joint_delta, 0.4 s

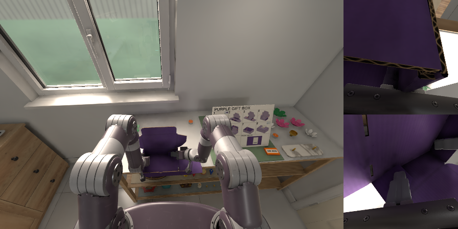R joints -5 51 32 97 -57 -52 46, 462 -5 48, 37 70 -61, -41 71 57, 0. L joints -3 38 46 105 7 -44 0, 439 185 24, 57 5 -82, -6 100 2, 13. Torso joints 747. Base. Camera 23 0 827, 72 0 -69, 1 -100 0

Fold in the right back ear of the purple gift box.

R599405450632275529678500 L494512507490513479492491 B500500500
